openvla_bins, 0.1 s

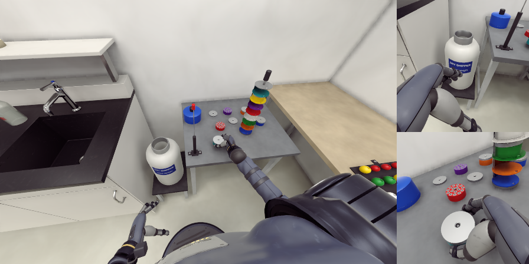R 127 59 819, -59 10 80, 61 -60 52, 60, tips 14 9 124, 24 84 125, 6 85 125, -10 40 60, -21 40 54. L -151 343 531, 55 25 80, 52 64 -56, 96, tips 15 12 123, 21 -106 124, 4 -106 125, -13 -107 122, -28 -104 102. Base. Head -21 49. Camera 1135, 0 -66 -75

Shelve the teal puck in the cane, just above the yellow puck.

134 119 119 128 131 131 121 128 128 128 128 128 128 128 128 128 128 128 127 128 128 128 128 128 128 128 128 128 255 128 128 128 128 128 128 128 128 128 128 128 128 128 128 128 128 128 128 128 128
